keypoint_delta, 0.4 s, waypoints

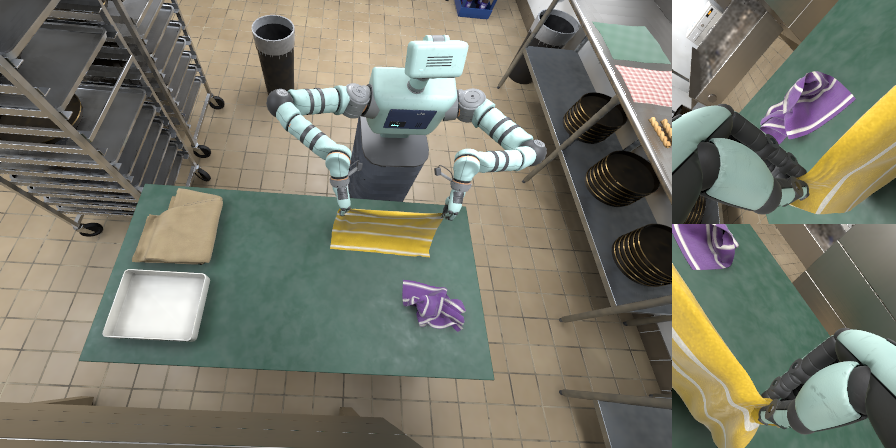R 89 950 507, 0 100 2, 17 2 -99, 0, tips 12 32 105, 18 43 106, 4 41 106. L 455 933 495, 0 100 1, 3 -1 100, 0, tips 13 -32 105, 18 -43 106, 5 -42 105. Base. Camera 1147, 6 90 43, 100 -7 0

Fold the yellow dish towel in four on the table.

R500518520501500504500500504t503524490i498484492m500492496 L501521519499499510499500501t502479491i498515493m500506497 B500500500
